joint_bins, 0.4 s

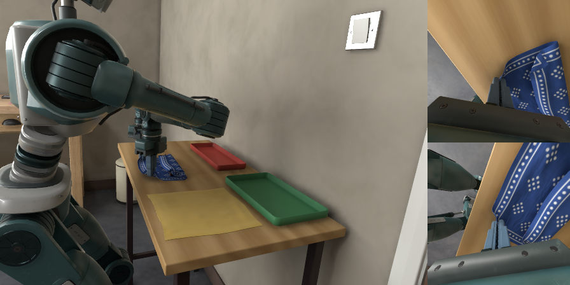R joints 72 -6 -100 101 70 -86 -18, 259 109 22, 1 0 -100, 79 61 1, 2. L joints 70 82 -101 137 65 -73 -73, 266 303 23, -1 1 -100, 74 -67 -1, 2. Torso joints 382. Base. Camera 54 -825 376, 41 88 -24, 91 -40 7

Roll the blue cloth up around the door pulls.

132 132 145 125 135 116 168 9 139 124 144 124 151 113 172 9 128 128 128 128
